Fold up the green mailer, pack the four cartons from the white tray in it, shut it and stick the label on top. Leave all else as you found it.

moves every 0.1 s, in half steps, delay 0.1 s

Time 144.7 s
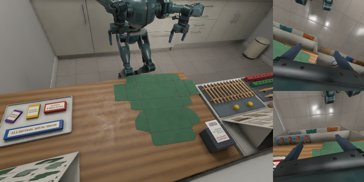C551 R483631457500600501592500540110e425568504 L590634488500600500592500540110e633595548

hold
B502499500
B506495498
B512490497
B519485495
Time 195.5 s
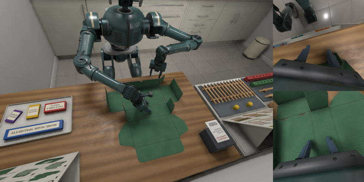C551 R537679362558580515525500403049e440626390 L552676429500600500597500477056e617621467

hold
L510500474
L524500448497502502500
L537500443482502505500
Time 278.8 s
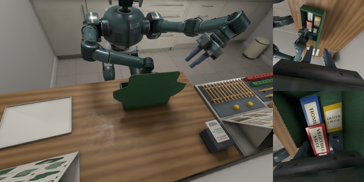C551 R527665388500600500523500403068e452601392 L569594370447584490522502403035e589584441

R479412496489482504531e482442508
R463432491479466507500e473444508
R453454490469450510500
R445472487464442513500
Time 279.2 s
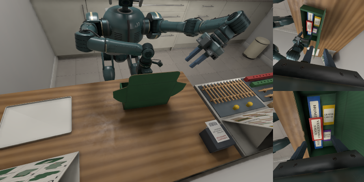C551 R520650386497599485546488412091e446590393 L569594370447584490522502403035e589584441

R442478487463440512500 L497504499
R441480485463440512500 L485526497499500498500
R440482483464440513500 L469548494
R441482485464440513500 L462560494499500498500
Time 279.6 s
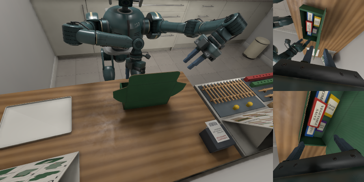C551 R507646383502591458580474446099e433584394 L566599370448585490522502402035e592588442

R439482486463442512500 L465560494499500498485e525532509
R439480481463442512500 L473544497
R443478477463442512500e401496528 L483526498498500501478
R452474467461442513500 L492512498
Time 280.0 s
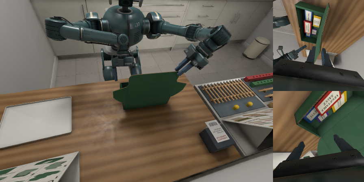C551 R494641379518577439596473494099e412583399 L560609369449585489522501402012e596593443

R460472461462442514500 L499504498500500500488
R467470454464442513500
R473468448464442513500 L500500500
R479468445464440513500
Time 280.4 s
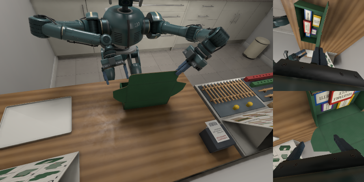C551 R487635370540563433590487542099e391589408 L559609369448585489522501402002e597594443

R481470449465444511500
R487480468476466506500
hold
R502498499498498501500
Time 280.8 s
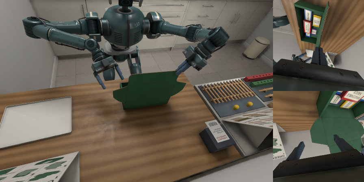C551 R485631363555554436576500565099e382593414 L559609369448585489522501402002e597594443

hold
hold
L499504507478500494500
L496506518456500490500
L496510525442498487500
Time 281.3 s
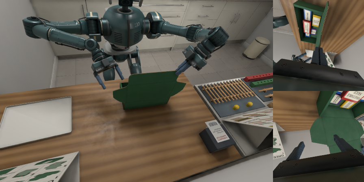C551 R485631363555554437576500565099e382593414 L559609370450585480522490403002e604596449

L496514525437498485500
L498520524434500484500
L498524524431500483500e554540601
Re503494501 L498528522431500483500
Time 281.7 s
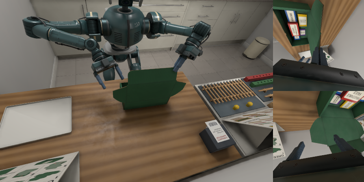C551 R485631363555554436576500565099e382594414 L558611376459571443519445419002e617604469

L497532520433500482500
L498532517437500485500
R500504500 L498532513444502486500
L499530510448502485500e504560544
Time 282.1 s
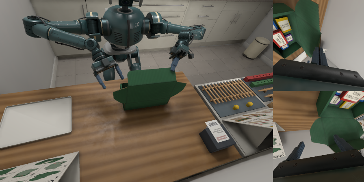C551 R485631363555554436576500565099e382593414 L557616380466538414511411456002e622613485

L499530507452500488500e499574531
L500528504457500489500e496572525
L498526501459502488500
L497526499459502488500
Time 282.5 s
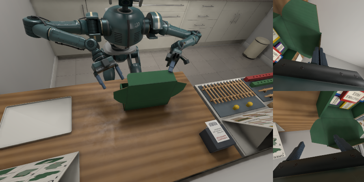C551 R485631363555554436576500565099e382593415 L557621381468508406503400490002e622628491

L496526497457502489500
L498524497460502490500
L502520499474500494500
hold
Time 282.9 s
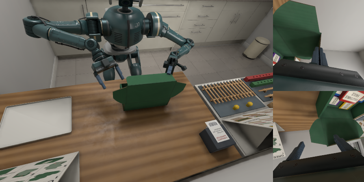C551 R485631363555554436576500565099e382593415 L556625381466482408496402521002e615649495

L503506498500498500500
hold
hold
hold
L503496496514498504500
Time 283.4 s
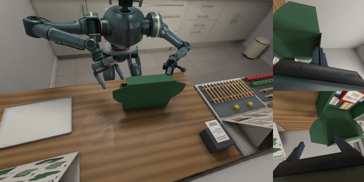C551 R485631363555554436576500565099e382593415 L556625382466480408495403523002e614649495

L503488496532498508500e537412484
L503484498542498509500e534402483
L504482500543498511500e523412485
L505482497544498512500e514424481
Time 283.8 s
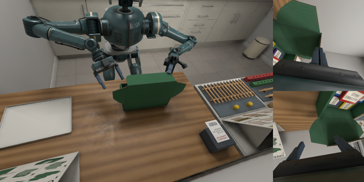C551 R485631363555554436576500565099e382593414 L556622381467503406501400496002e621630491

L506480494545498511500
L506480494545500511500
L506480490549500514500
L507478487556498514500
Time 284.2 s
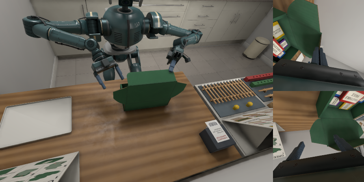C551 R485631363555554436576500565099e382593414 L557617380466533412508408462002e622617485

L504478486556500514513
L501486493535500510500
hold
hold
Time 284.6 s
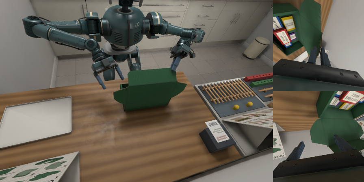C551 R485631363555554436576500565099e382593414 L557614379463553424514422439015e620612476

L503494505498500501540
L513480527500500500540
L526470547502498503540
L541482548508486518540
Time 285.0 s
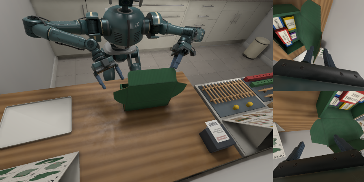C551 R485631363555554436576500565099e382593414 L560610384463553424515422439042e622611482

L547510531515474535540
L544536505524462551540
L538552486531454563534
L535560476531450568500
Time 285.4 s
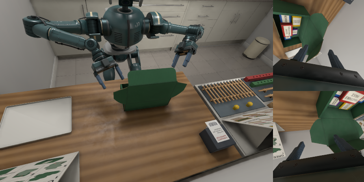C551 R485631363555554436576500565099e382593414 L569616386465553423555445437078e623613490

L535562476531450568500
L535560476530450566500
L531556478530454561500
L520532487518474536500
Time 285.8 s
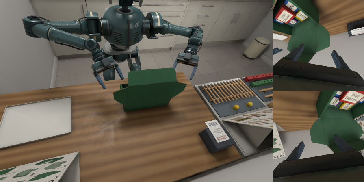C551 R485631363555554436576500565099e382593414 L576629381467554423590494457094e623617491

L507510496505490513500
hold
hold
R517514477 L494516473e497502474
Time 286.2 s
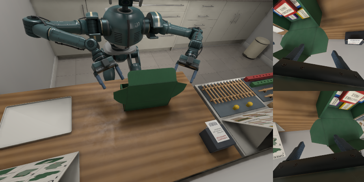C551 R485631363555554436576500565099e382593414 L577630381467554423592501461094e623617491

R535528455 L488530450e493506451
R544540448 L481540437501502497500
R543538453 L479538445
R534530463 L481530458
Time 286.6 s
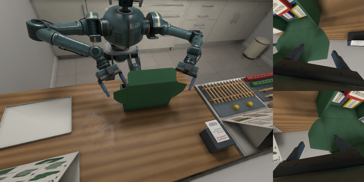C551 R493638353555555436576500565099e391593406 L574638369467555423592499460094e621620480

R526524472500498500487 L487524468500498500487
R517512490 L487512484
R511504503500502500481 L487502501499498498484
R507500512500512500500 L489498509500490500500
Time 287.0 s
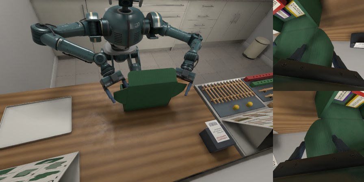C551 R497642350555555437576500565080e396595403 L570641366468555423592499461075e620621476

R505500513502522499493 L492500511500478500495
R507500517502528499500 L491500512500472500500
R514500522502530499489 L484500511500468500493
R518500520501532497500 L482500508500466500500
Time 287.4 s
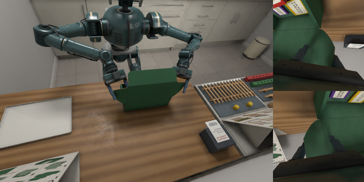C551 R497641353540555427587500549066e402594399 L570640368484555418598499480065e620622476

R519504517502534499487 L482504508500466500491
R518504515500534500500e574484477 L484504509500466500500
R518504515500534500485 L486502508500464500491
R517502514502536499500 L485500506500464500500
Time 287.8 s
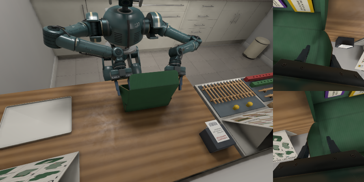C551 R500641356521554419597500525045e416592394 L567641370505555417600499506048e617624468

R517502514502536499483 L482500505500464500490
R518502513500536500500 L482500505500464500500e466500439
R517502509500532500500 L482500505500464500489
R512500505500520500500 L483500503500464500500
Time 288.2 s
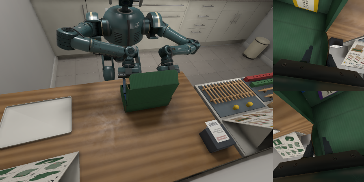C551 R504642358500554416600500500028e432591392 L564641371527555421595500532030e610625457

R504500503 L483500503500466500500
R500500500500502500500 L488500502501478497500
R500500500500500500511
R497500499500494500500 L498500501500498500500
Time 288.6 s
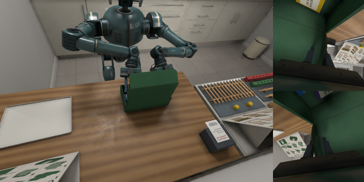C551 R504642359497554416600500497028e434591392 L562641372540554426588499547029e604626449

R490500499500490500522 L500500500501500502511
R485498497500488500500 L503500501500506500500
R486500496500486500515 L511500503500510500518
R488500495500486500500 L514500504500512500500
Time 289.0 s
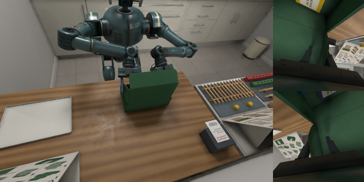C551 R502642358505554416600500505059e428591392 L563641372537555425590499543049e606626451

R487500493500486500514 L513500502500514500514
R487498493500486500500 L514500501500514500500
R487498493500486500514 L514500501500512500514
R488500491500486500500 L513500499500514500500
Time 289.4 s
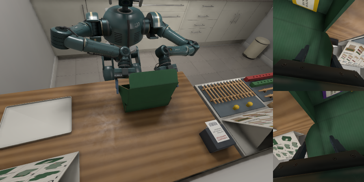C551 R499642357513555417599500516082e420591394 L566641372529555421594500535071e610625457

R488498495500486500500 L513500499500516500514
R486480524504490503500 L515500498500516500500
R485462554508496502500 L513496502502514499500
R483454569511500503500 L502480529505508502500
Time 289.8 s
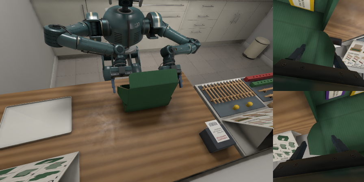C551 R496637361519557420597500523084e413589396 L568641372520555419597499524085e614625464

R479458565516502500495 L489462554508502502500e515470519
R461466533538514486500 L482454567511500503500
R443474500561524473500 L488456564512506500476
R434478484570530465500 L511468544512534493500
